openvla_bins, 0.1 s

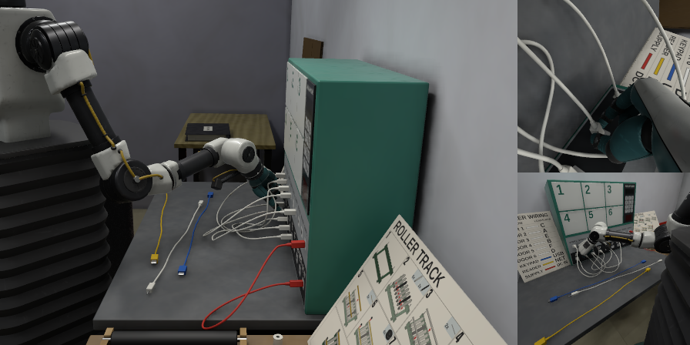R 55 104 1463, 64 77 7, -7 -3 100, 0, tips 16 37 124, 16 58 126, 6 45 63, -10 43 56, -22 42 51. Base. Camera 1386, 2 -96 -28

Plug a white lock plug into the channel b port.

130 128 128 128 128 128 0 128 128 128 128 128 128 128 128 128 128 128 128 128 128 128 128 128 128
